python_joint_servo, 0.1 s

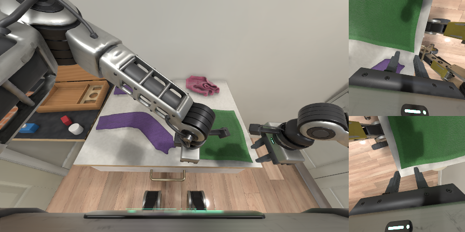R joints 54 87 -76 141 70 -75 -32, 264 -294 168, 5 2 -100, 100 -4 5, 37. L joints 101 -1 -114 117 -97 66 22, 273 -46 174, 12 -1 -99, -99 12 -12, 37. Torso joints 378. Base. Head 0 52. Camera 115 0 572, 62 0 -79, 0 -100 0
right.servo_j([0.945, 1.526, -1.327, 2.464, 1.220, -1.308, -0.555])
right.gripper.move(0.037)
left.servo_j([1.764, -0.021, -1.984, 2.037, -1.699, 1.159, 0.380])
left.gripper.move(0.037)
torso.move(0.378)
base.move(0.000, 0.000, 0.000)
head.move(0.001, 0.907)

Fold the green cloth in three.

right.servo_j([0.939, 1.520, -1.332, 2.466, 1.205, -1.309, -0.556])
left.servo_j([1.745, -0.043, -1.997, 2.041, -1.734, 1.164, 0.514])
head.move(-0.001, 0.906)
